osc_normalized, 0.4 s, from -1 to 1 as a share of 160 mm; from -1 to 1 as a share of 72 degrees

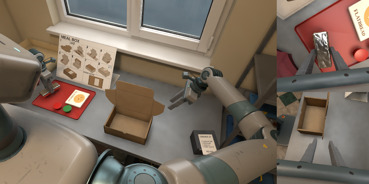R 637 -229 220, -5 48 -87, 100 4 -3, 40. L 596 545 49, 0 0 -100, -32 -95 0, 50. Base. Camera -12 -248 968, 65 20 -73, 35 -94 5

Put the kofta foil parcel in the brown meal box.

[-0.002, 0.001, 0.002, 0.000, 0.000, 0.000, 0.38, -0.179, -0.583, 0.259, 0.002, -0.004, 0.070, 0.25, 0.000, 0.000, 0.000]
